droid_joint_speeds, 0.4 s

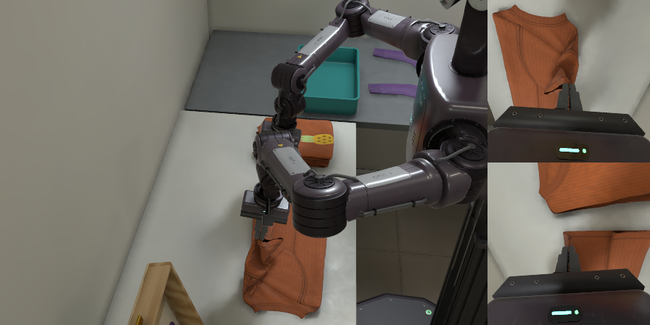R joints 80 48 -98 106 -70 -21 55, 480 -187 85, 21 0 -98, -98 -1 -21, 2. L joints 97 35 -112 107 -69 -7 72, 469 131 122, 13 0 -99, 99 2 13, 2. Torso joints 769. Base. Camera 328 1131 1245, 13 -74 -66, -99 -17 -1

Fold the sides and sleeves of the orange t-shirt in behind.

[-0.04, 0.16, -0.11, 0.36, 0.20, -0.42, 0.08, 1.00, 0.00, 0.09, -0.12, 0.38, 0.11, -0.39, 0.24, 1.00, -0.019, 0.000, 0.000, 0.000]
